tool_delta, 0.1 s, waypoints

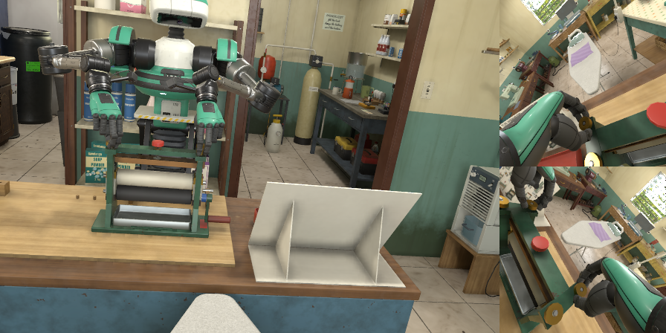R -346 352 1150, -1 100 -1, 58 0 -81, 20, tips 15 30 124, 24 64 125, 7 64 125, -10 40 59, -21 39 54. L -97 351 1179, 0 100 0, -28 0 96, 19, tips 16 -29 124, 24 -64 125, 6 -63 124, -10 -40 59, -21 -40 54. Base. Camera 630, 4 31 95, 99 -12 0

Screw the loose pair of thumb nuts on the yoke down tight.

R500502499500501579486t501509498i499496499m500496498r500501499l500501498 L500500500500500580486t500488496i499506498m500506497r500499498l500499498 B500500500
